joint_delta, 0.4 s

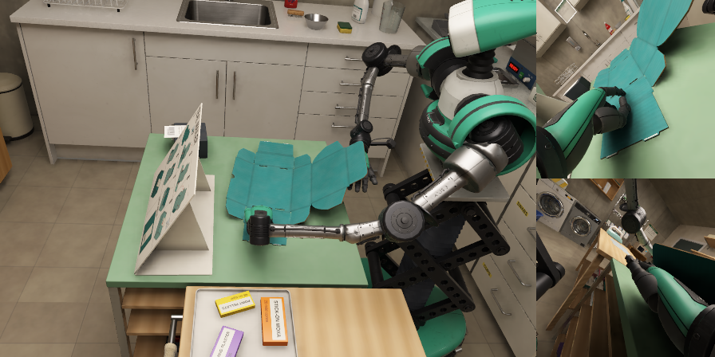R joints 71 58 -111 129 118 -1 -67, 275 27 836, 6 51 -86, 12 85 51, 28, tips 55 104 74, 27 141 100, 4 153 102, -17 142 101, -39 123 85. L joints 52 30 -37 48 100 -82 -94, 559 203 790, 2 -29 -96, -2 96 -29, 0, tips 33 -78 95, 29 -114 120, 5 -40 64, -10 -38 58, -22 -38 55. Torso joints 256. Base. Camera 572 1133 1683, -1 -80 -60, -99 -5 9

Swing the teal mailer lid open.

R853388241532689637550499t500500500i500503496m500500500r500503496l499501498 L502498493496488507501500t500499500i497520505m500500500r500500500l500500500 B500500500
